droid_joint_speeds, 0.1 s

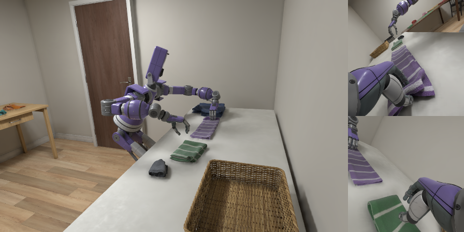R joints 100 100 -68 113 110 -33 -21, 495 -383 908, 28 13 -95, 86 40 31, 32, tips 15 23 124, 21 70 125, 4 70 125, -13 70 122. L joints 111 52 -81 69 127 -75 -82, 566 240 799, 0 -13 -99, 0 99 -13, 26, tips 15 -24 125, 21 -65 126, 4 -64 126, -13 -66 122. Torso joints 290. Base. Camera 878 -1534 1393, -34 89 -30, 94 34 -5

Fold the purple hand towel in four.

[0.00, 0.00, 0.00, 0.00, 0.00, 0.00, 0.00, 0.66, 0.000, 0.000, 0.000, 0.000, 0.000, 0.000, 0.000, 0.000, 0.000, 0.000, 0.000, 0.000, 0.00, 0.01, 0.00, 0.06, -0.01, 0.03, 0.04, 0.85, 0.000, -0.018, 0.010, 0.000, 0.017, 0.010, 0.000, 0.000, 0.000, 0.000, 0.015, 0.000, 0.000, 0.000, 0.000, 0.00]
